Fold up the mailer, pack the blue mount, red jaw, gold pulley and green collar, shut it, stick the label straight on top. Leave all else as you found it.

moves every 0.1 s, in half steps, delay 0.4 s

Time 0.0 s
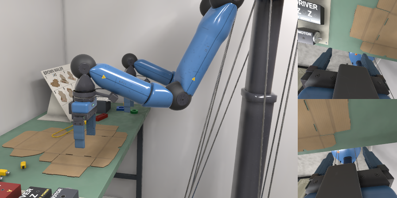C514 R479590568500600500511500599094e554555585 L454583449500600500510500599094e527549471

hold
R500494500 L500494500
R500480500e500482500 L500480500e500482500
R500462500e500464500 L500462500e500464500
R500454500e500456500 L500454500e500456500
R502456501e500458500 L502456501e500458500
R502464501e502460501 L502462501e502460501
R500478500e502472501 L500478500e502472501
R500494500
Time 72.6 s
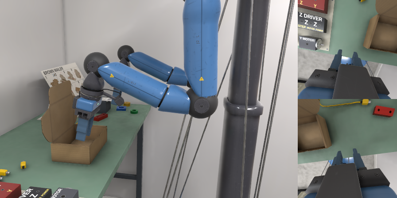C514 R464579552479598503512500599035e553545545 L452579448479598502512500599035e540545438

R501502506500500500540
R498506543500498500540
R499510582500496502540
R499510598500496502540 L502500500
R498512602500496502527
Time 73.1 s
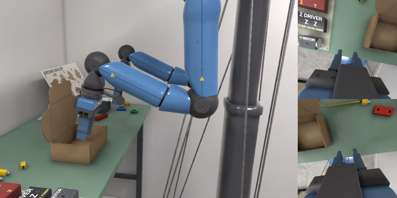C514 R465579552479598503512500599035e553545545 L453579448479598502512500599035e541545438

R496512602500494502500
R496512602502494500500
R499510600502496500500
R498510602501496502500
R498510602501494502500
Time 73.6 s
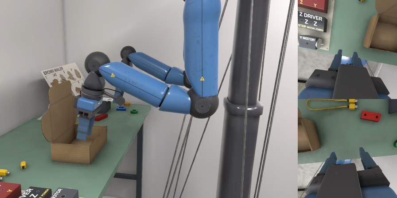C514 R465581573478598501509501600075e550546544 L453579448479598502512500599035e541545438

R498510602
R497510600502496500500
R497512600502494500500
R499512600501496502500
R499510600501496502500
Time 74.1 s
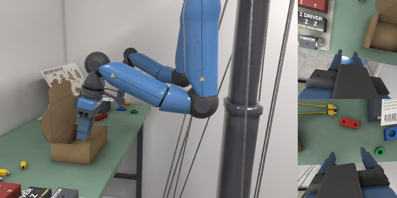C514 R465584601476597500503501600080e539545551 L453579448479598503512500599035e541545438

R499510600502496500500
R499510600502496500500
R497516598500494502500
R497524590
R496544559502498500500
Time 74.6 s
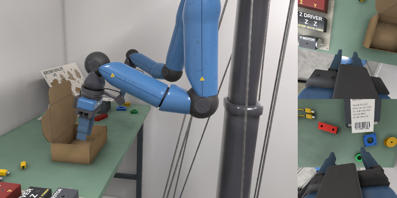C514 R465588628475597499499501600080e529541567 L453579448479598503512500599035e541545438

R494560523
R497550505
R498528500
R498514500
hold
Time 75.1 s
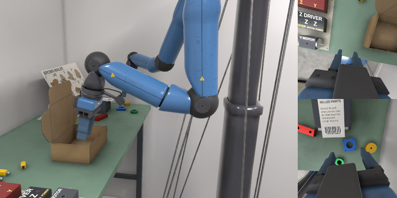C514 R464595652474597498495501600080e521533586 L453579448479598502512500599035e541545438

hold
hold
R492534500
R485564501
R485558501
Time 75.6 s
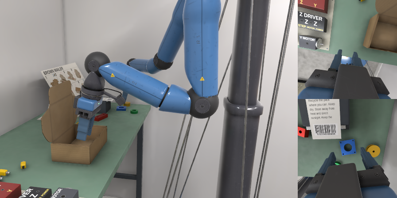C514 R464603653474597498495500600080e520531587 L453579448479598502512500599035e541545438

R492536500
R496518499
hold
hold
R500498498500502500460
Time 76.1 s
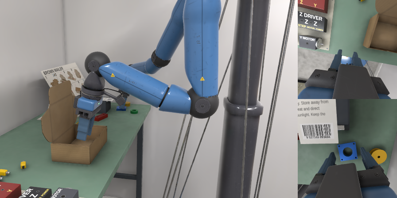C514 R461613653474597498495500600080e517528591 L453579448479598502512500599035e541545438

R500500500500502500460
R500500500500500500460
hold
hold
R500498500500500500460
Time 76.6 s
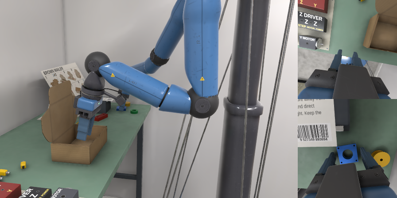C514 R461615653474597499495500600080e516527592 L453579448479598502512500599035e541545438

R500498500500500500490
R500498500500500500490
R500500500500500500490
hold
hold
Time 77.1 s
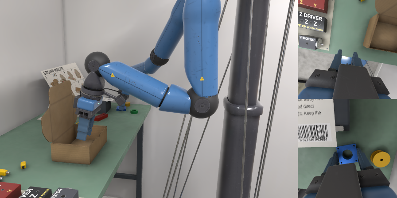C514 R461615653474597498495500600057e516527592 L453579448479598502512500599035e541545438

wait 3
R500454498
R502414492
R503416460
R506440423500502500500
R509462399500504500500
R507478391500504502500
R508484389498504501500
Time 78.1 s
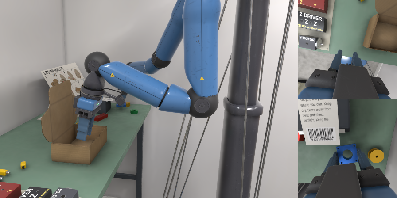C514 R461606653474597499496500600057e518530588 L453579449479598502512500599035e541545438

R508486389498504500500
R509486391
R509486391498502500500
R507484391498504500500
R507484391500504500500
